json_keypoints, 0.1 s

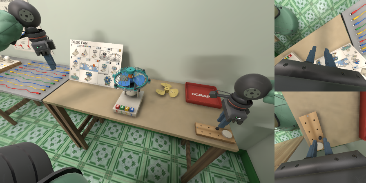R 549 -219 69, 1 0 -100, 100 1 1, 22. L 459 603 247, 0 0 -100, 65 76 0, 28. Camera 136 32 508, 71 27 -65, 36 -93 0
{"right": {"points": [548.8, -219.4, 189.0, 528.6, -219.6, 68.9, 570.2, -219.4, 69.1]}, "left": {"points": [458.5, 603.8, 366.8, 474.5, 621.8, 246.8, 443.1, 585.0, 246.8]}}

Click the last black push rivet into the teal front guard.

{"right": {"points": [549.0, -220.1, 187.1, 528.7, -220.2, 67.0, 570.3, -220.3, 67.2]}, "left": {"points": [458.6, 603.9, 366.5, 474.7, 621.9, 246.5, 443.3, 585.2, 246.5]}}
